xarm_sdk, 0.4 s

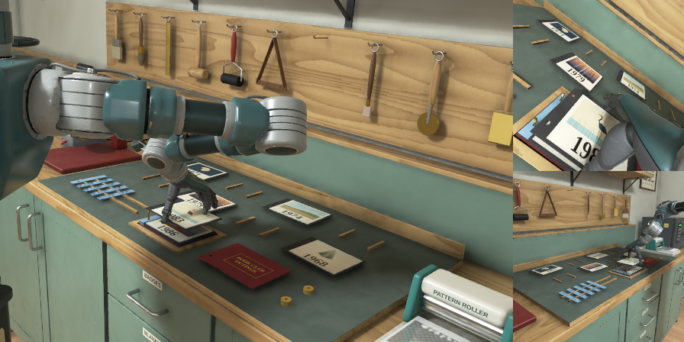R 433 -249 77, 8 9 -99, 84 -55 2, 96, tips 15 -16 121, 24 127 113, 3 110 125, -15 127 113, -28 76 109. Base. Camera -817 -535 612, 95 8 -31, 11 -99 6
arm.set_servo_cartesian([433.5, -249.3, 76.6, 178.9, -6.6, 56.8])
arm.set_gripper_position(850)
arm.move_thumb(14.5, -16.2, 121.2)
arm.move_index(23.7, 127.0, 112.9)
arm.move_middle(2.8, 110.3, 125.5)
arm.move_ring(-14.5, 127.1, 112.5)
arm.move_little(-27.7, 76.1, 108.9)
base.move(0.0, 0.0, 0.0)

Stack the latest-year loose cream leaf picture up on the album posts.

arm.set_servo_cartesian([444.0, -232.3, 70.3, 179.0, -6.7, 57.3])
arm.move_thumb(13.6, -13.0, 122.3)
arm.move_index(23.7, 127.2, 113.2)
arm.move_middle(2.9, 106.7, 126.3)
arm.move_ring(-14.5, 127.2, 112.4)
arm.move_little(-27.7, 76.0, 108.9)
base.move(0.1, 0.1, 0.0)
